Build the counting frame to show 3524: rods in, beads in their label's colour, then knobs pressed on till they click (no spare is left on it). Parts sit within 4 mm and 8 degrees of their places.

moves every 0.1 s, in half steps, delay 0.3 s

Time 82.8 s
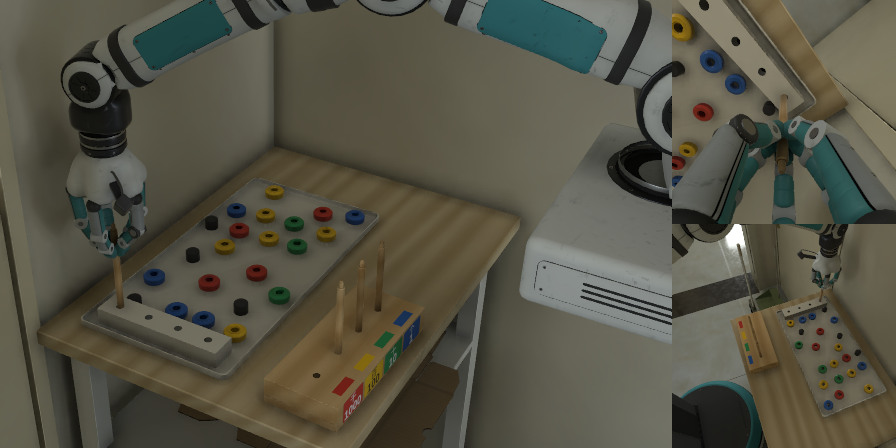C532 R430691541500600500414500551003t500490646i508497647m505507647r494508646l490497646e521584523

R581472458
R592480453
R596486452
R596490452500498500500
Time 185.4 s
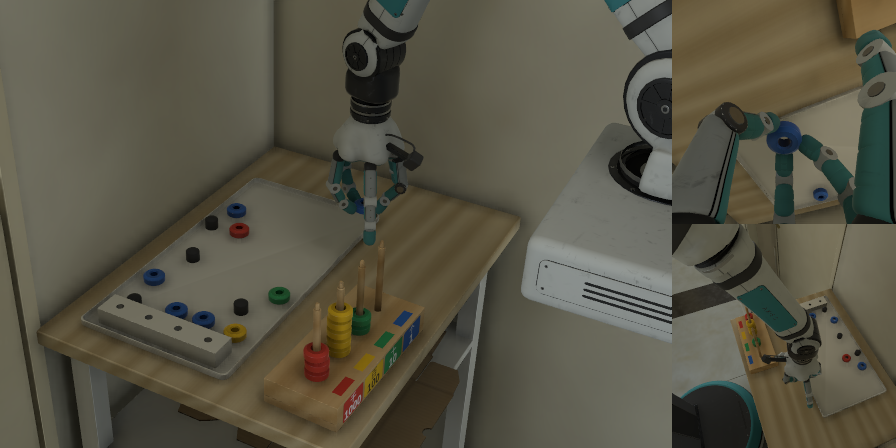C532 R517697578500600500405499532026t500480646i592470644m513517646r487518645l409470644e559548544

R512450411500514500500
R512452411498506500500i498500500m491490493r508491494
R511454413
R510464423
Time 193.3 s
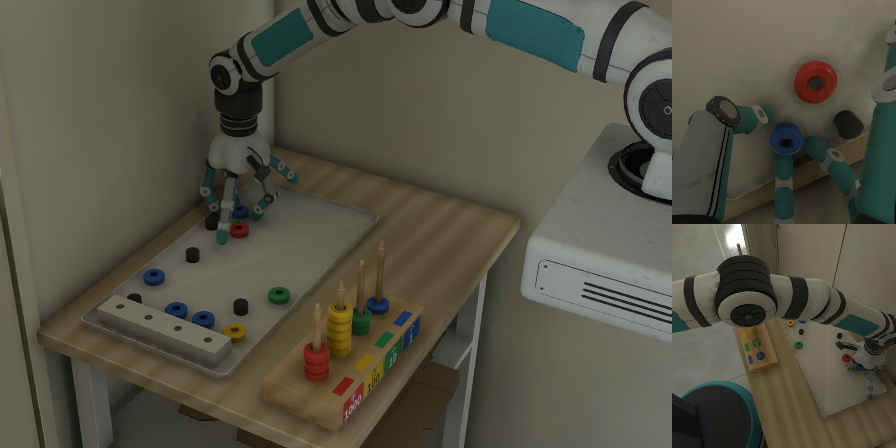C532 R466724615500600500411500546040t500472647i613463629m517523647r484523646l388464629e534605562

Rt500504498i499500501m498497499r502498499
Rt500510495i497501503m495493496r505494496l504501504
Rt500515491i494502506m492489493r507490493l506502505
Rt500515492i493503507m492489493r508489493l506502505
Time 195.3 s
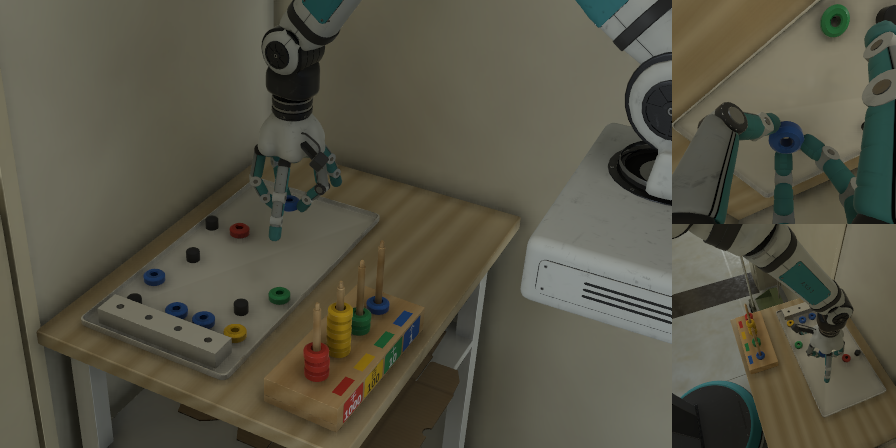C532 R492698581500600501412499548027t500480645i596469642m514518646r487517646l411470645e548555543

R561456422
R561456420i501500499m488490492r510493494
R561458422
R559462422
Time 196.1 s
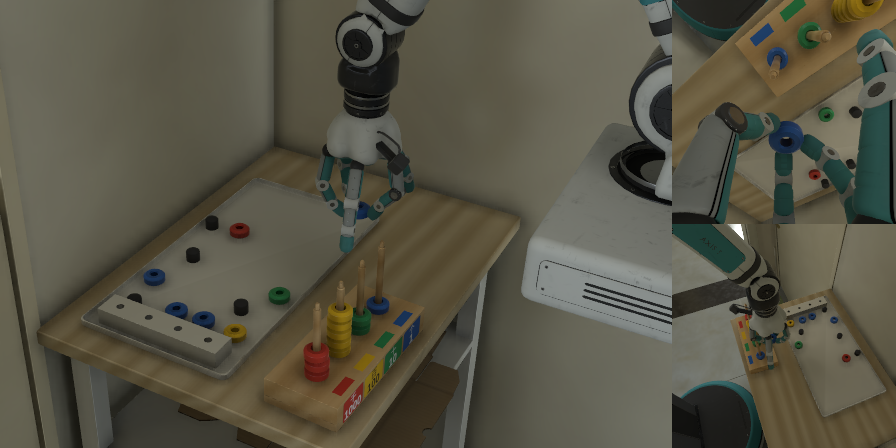C532 R517680546499600500413499549027t500480645i593470643m514518646r487517646l411471645e572533520

hold
hold
R502498502
R504508501
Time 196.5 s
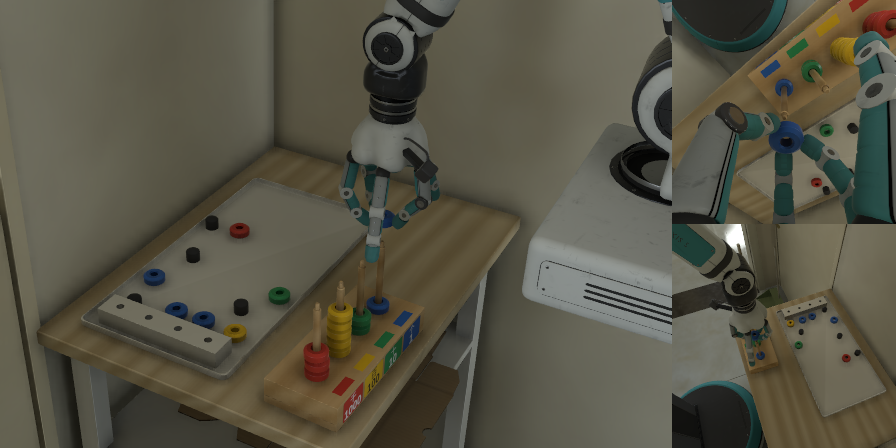C532 R522679539499600500413499550027t500480645i591470645m514518646r487517646l411471645e575532518

R504524501
R504538501m487490492r511493494
R502542502
R502548502
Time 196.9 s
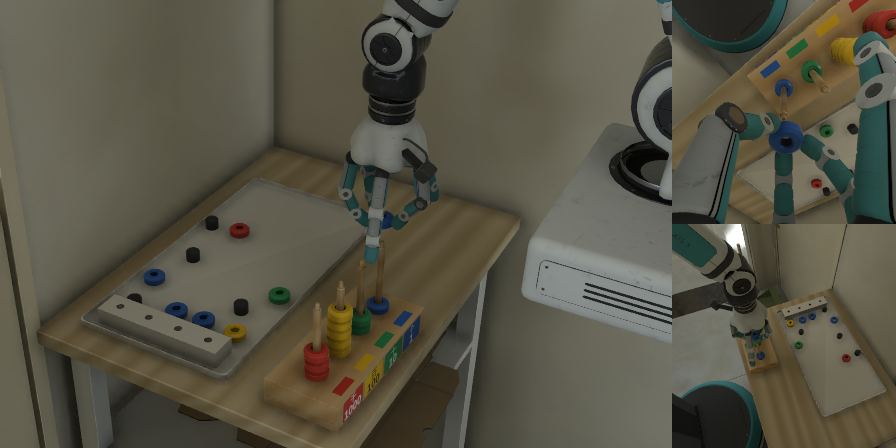C532 R522680539500600500413500550027t500480645i591470645m514518646r487517646l411471645e573533519

R502558502
R502570500
R504582501
R504576501
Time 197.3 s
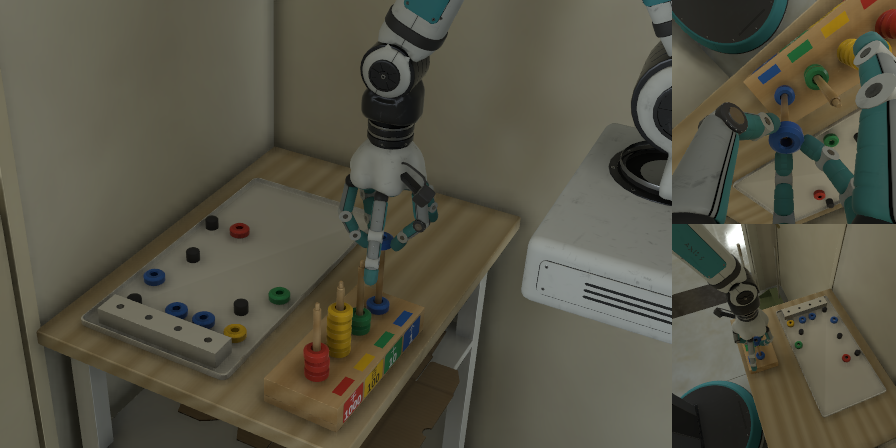C532 R522690540500600500413500550027t500480645i591470645m514518646r487517646l411471645e563538523

R502558502
R502534500
R504514501t501512494r512494494
hold
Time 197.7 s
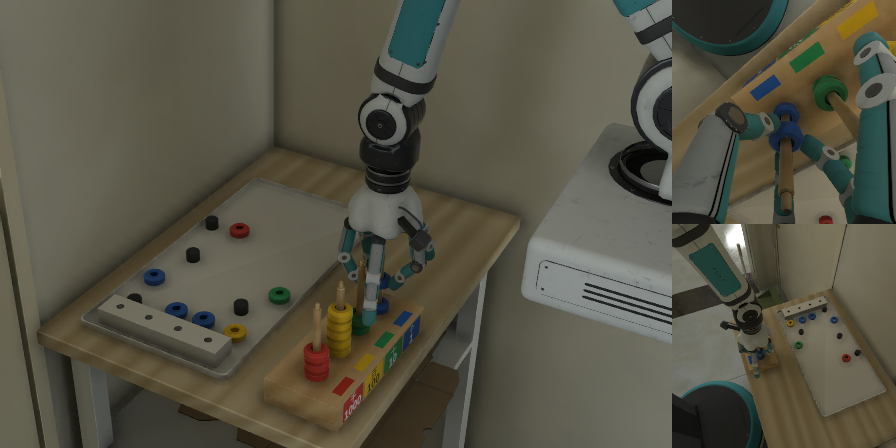C532 R522707540500600500413500550027t500480645i591470645m514518646r487517646l411471645e549548529

hold
hold
Rt500506497m493495496r506496497
R502500500t500499500m500499500r500499500
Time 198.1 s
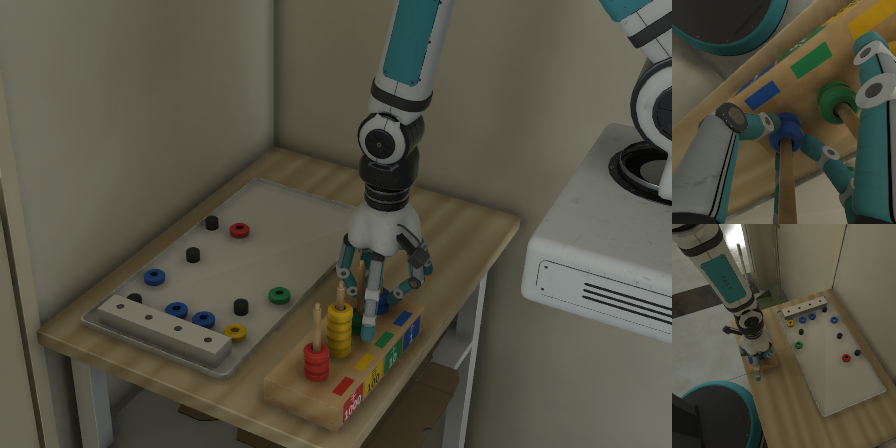C532 R522710540500600500413500550027t500481645i591470645m514519646r488518646l411471645e548549530

Rm500501500r500501500
R502496500r500501500
R502474502t500500499m500501500r500501500
R502450500t500499500r500501500
R504424501t500496500m502503499r498503499
R502408500
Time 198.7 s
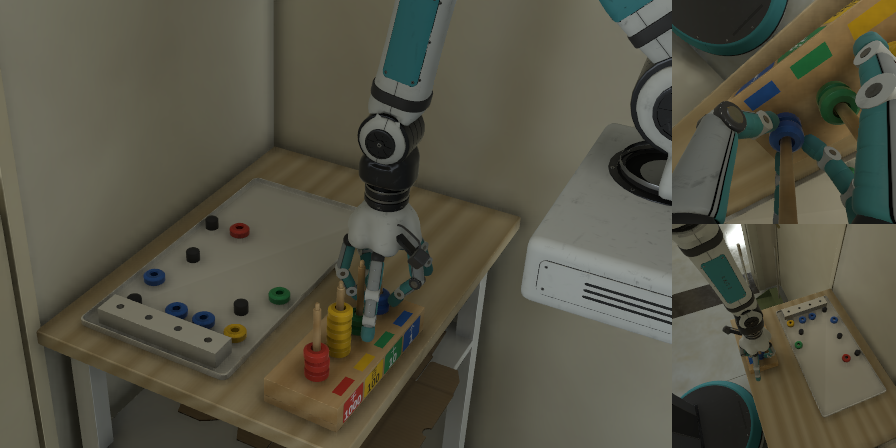C532 R522710540500600500413500550031t500479646i591470645m515520647r486519646l411471645e549548529

R490406502500506500500t500496500i506498496m501502500r498502500l493498496
R475418504500512498500t500497501i512496492l487496492
R446438506500514498500t500497501i516495489r499501501l485495491
R420460506500514500500i514496490l485495490
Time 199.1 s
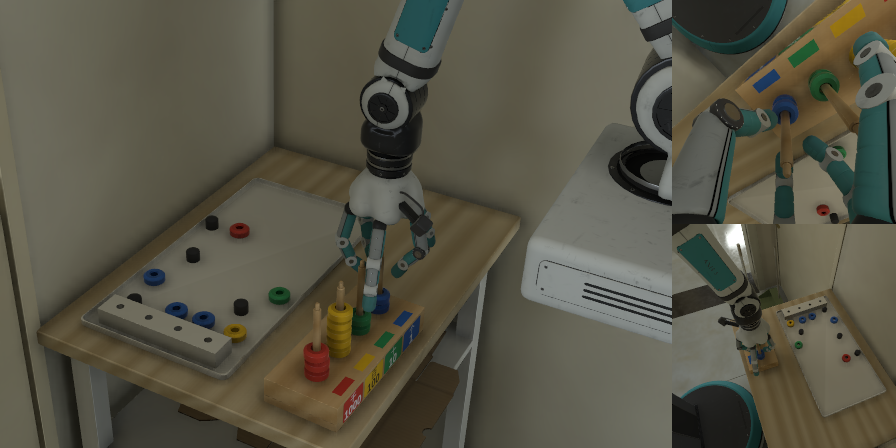C532 R522695540499600500413499550036t500476646i591470645m517522646r485521645l411471645e560539524

R406486508500516500500i509497493l489497492
R399504509498516500500i506498495l493498494
R399518509498516500500
R402524507500516502500
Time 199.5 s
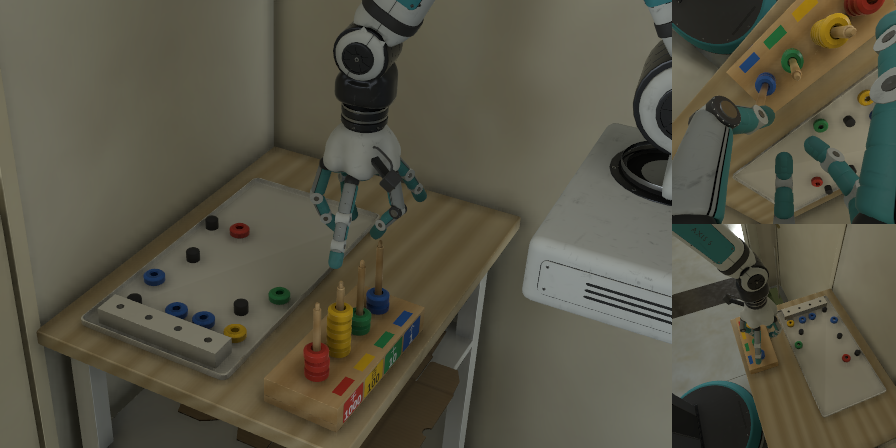C532 R508681541500600500419500559040t500472647i608465633m517523646r484522646l393465634e563537521

R404532505502516502500i501500499l498499498
R406538508500516502500i501500499
R408544508500516502500
R412548509500516502500l499500499
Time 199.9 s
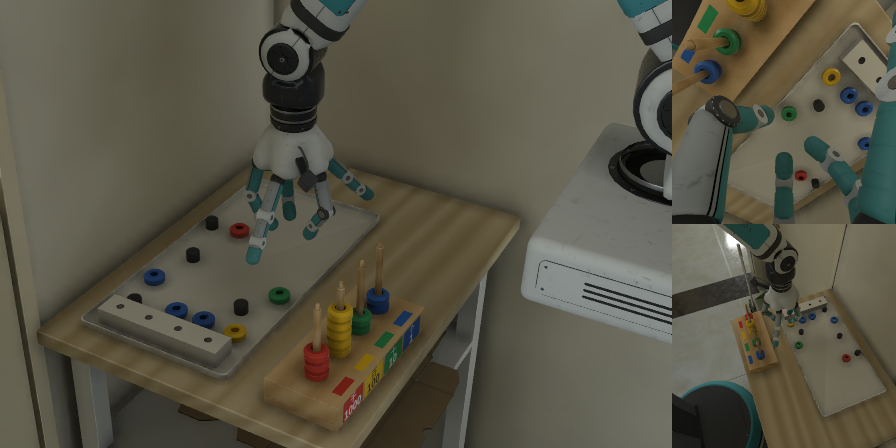C532 R486685542500600500427500568040t500472647i612464630m517523646r484522646l389464631e548547523

R416552507500516502500
R420558506500516502500
R428564505502514502500l498500498
R441566505502514502500
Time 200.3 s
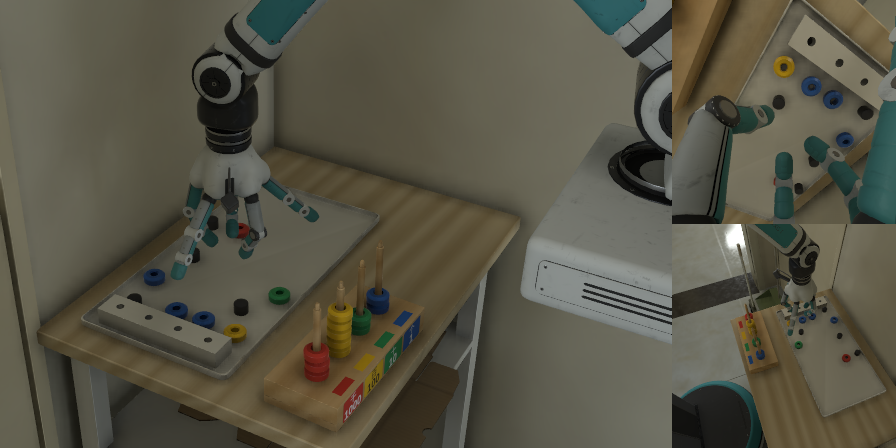C532 R465696544501600500436501577040t500472647i613464629m517523646r484522646l388463630e533563526

R461558504500512502500
R481546503500508502500l497499497
R496524501
hold
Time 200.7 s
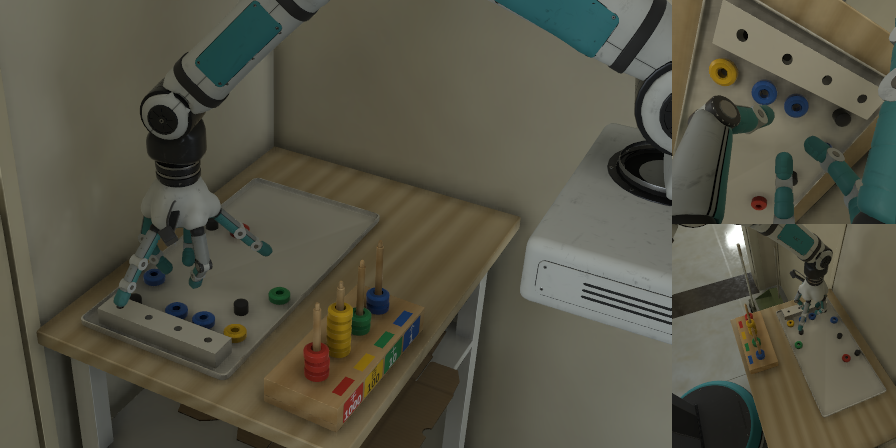C532 R450710545501600500445500584040t500472647i613464629m517523646r484522646l389464631e523580527

Rl498499498
hold
R502502502
R502520502500494500500
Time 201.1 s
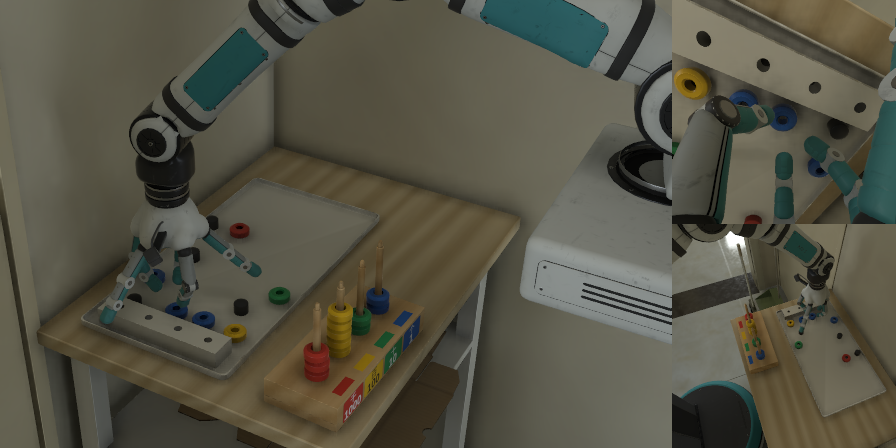C532 R449715545500600500447500585040t500472647i613464629m517523646r484522646l388464630e522583527

R500536500500488500500
R500536500
R502528500
R502516500
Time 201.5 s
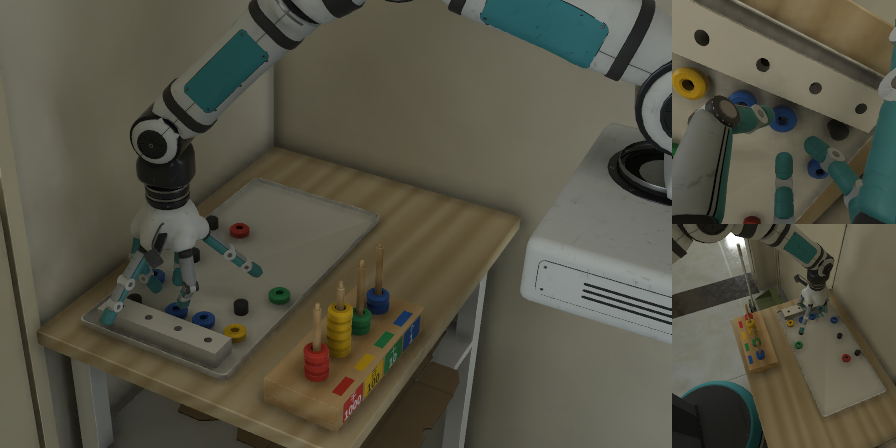C532 R449718545500600500445500583040t500472647i613464629m517523646r484522646l387463629e521587527

R502506500l501500500
R502500500
Rl500500499
Rl498499498
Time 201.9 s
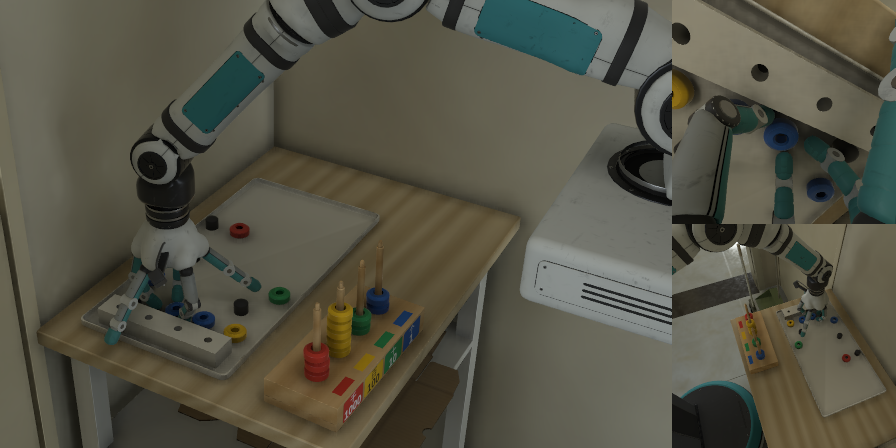C532 R448724545500600500443500582040t500472647i613464629m517523646r484522646l387463629e520590527

Rl498499498
Rt500502500m499499500r501499500l496499497
Rt500505500m497496500r502497500
hold
Rt500505500m497496500r503496500
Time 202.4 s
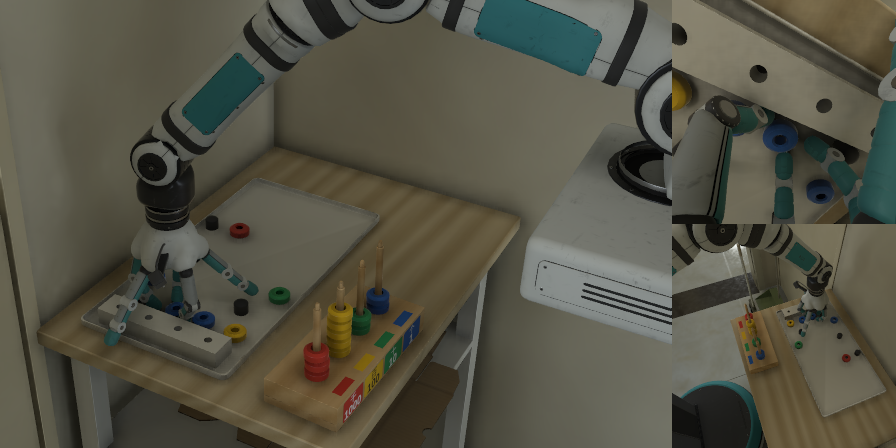C532 R448724545500600500443500582040t500472647i613464629m517523646r484522646l390464632e520590527

Rt500501500m499500500r500499500
Rt500507497i498501502m496495498r504495498l502501502
Rt500513494i494502505m493491495r507491495l506502505
Rt500511494m494492495r506492495
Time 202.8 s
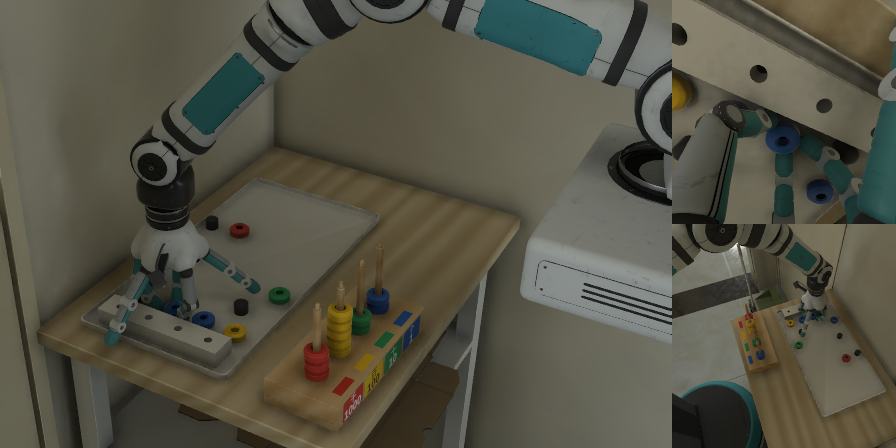C532 R448724545500600500443500582030t500477647i613464629m514519647r486519647l387463629e520590527

Rt500510495i494502505r506492495l506502505
Ri494502505m494492495l506502505
R504496501500498502500t500510495i494502505m494492496l506502505
R514480500500496502500i494502504r506491496l506502504
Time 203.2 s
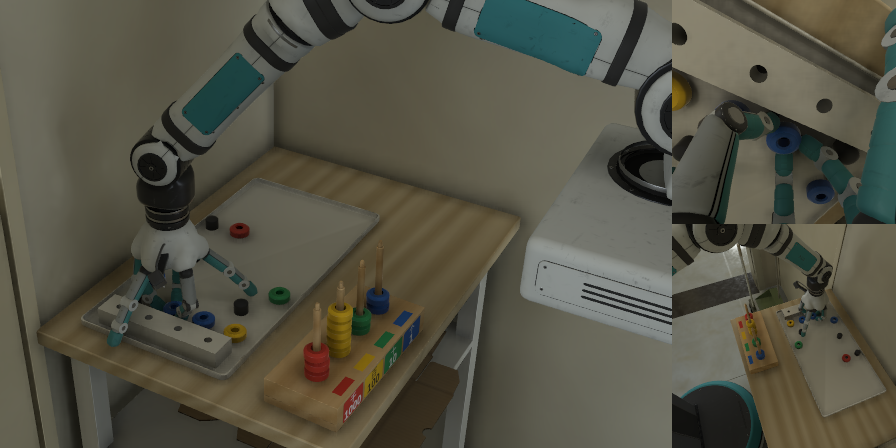C532 R448724545500600500443500582027t500480646i608465633m513518646r487518646l392465634e520590527

R526462500500494500500i493502504r507491495l506502504
R547448497500492500500t500511495i493502504m494491495l507502504
R567442496500488500500i493502504m493491495l507502504
R580438496500486500500t500512494i493502504l506502503
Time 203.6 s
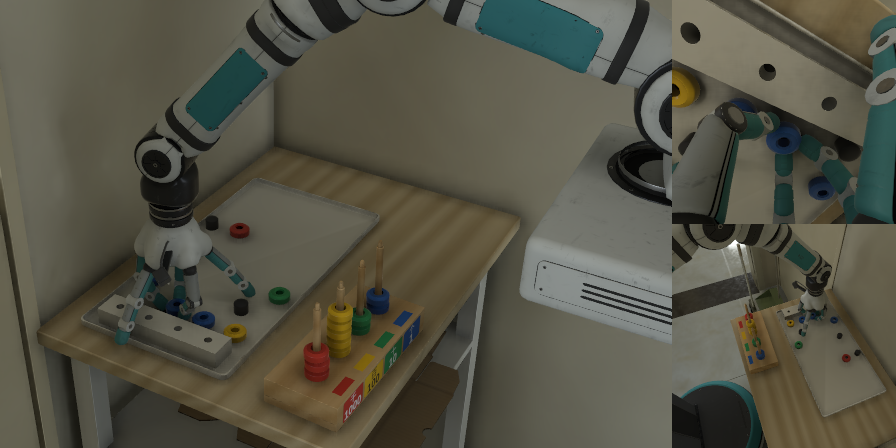C532 R450721545499600500441500581027t500480646i600468639m513518646r487518646l400468639e521588527

R584440495500486500500t500513493i494502503m492490494r508489494l505501502
R588444493500486498500t500514492m492489493r508489493l504501502
R590444494500484498500
R588444495498484498500l502501501
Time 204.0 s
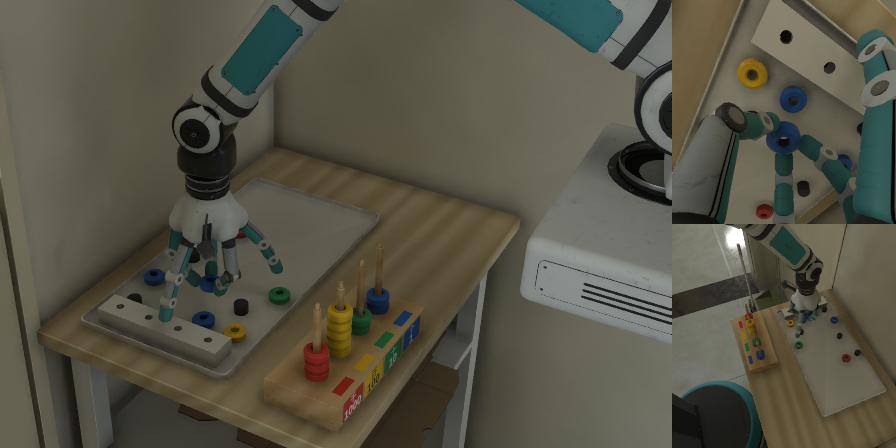C532 R467708544499600500433499574026t500480646i591470644m513517646r487518646l408470644e531567526

R590446496498486498500
R590448494500486500500
R590448494500486500500
R590448494500486498500
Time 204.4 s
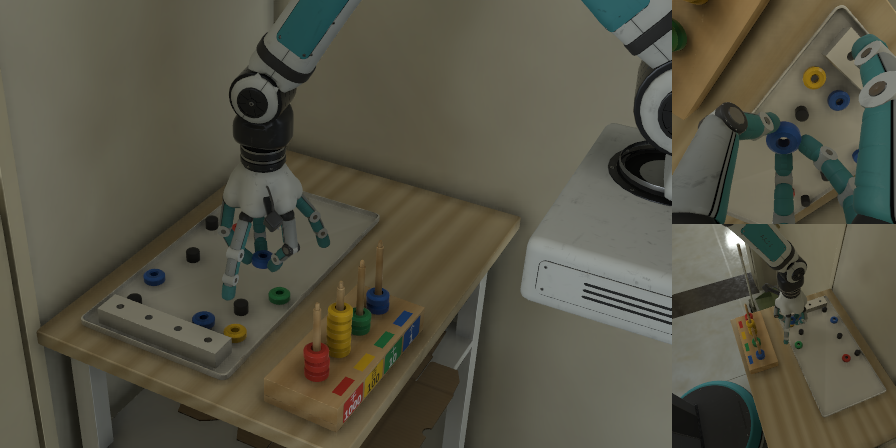C532 R483697543499600500426500567026t500480646i590471645m512517646r487518646l411471645e540555525

R592450494500484498500
R590454496500484498500
R586458495498488498500
R574470495498490498500
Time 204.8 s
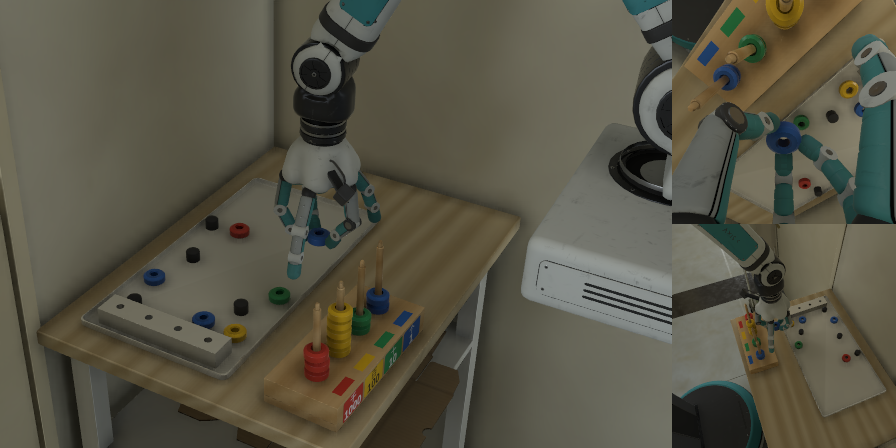C532 R505685541499600500418499557026t500480646i590471645m512517646r487518646l411471645e561539521

R555484496500492500500
R531494499
R512496500500498498500
R502498502
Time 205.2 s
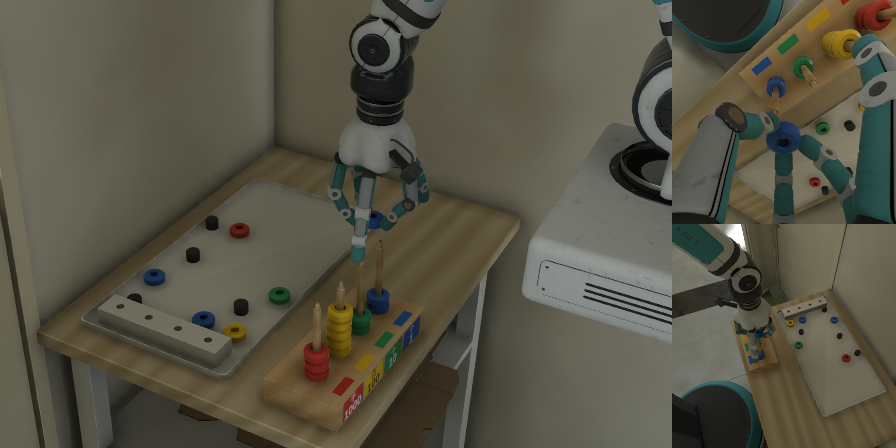C532 R521679540499600500414499550026t500480646i590471645m512517646r487518646l411471645e574532518

hold
hold
Rm491490493r509489493
R502508500
